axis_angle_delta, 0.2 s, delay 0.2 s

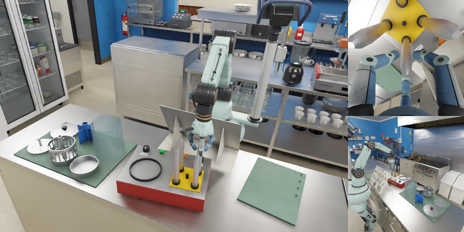R 510 46 223, 0 0 -100, -95 -32 0, 32, tips 0 -24 146, 20 12 146, -21 12 146. Base. Camera 1302 254 852, -80 -33 -50, -40 91 3

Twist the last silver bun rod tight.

position: 0.0 0.0 -0.1; rotation: 0.00 0.00 1.00 20.7; gripper: 3.1; thumb: 0.0 0.0 -0.1; index: 0.0 0.0 0.0; middle: 0.0 0.1 0.0
base: 0.0 0.0 0.0
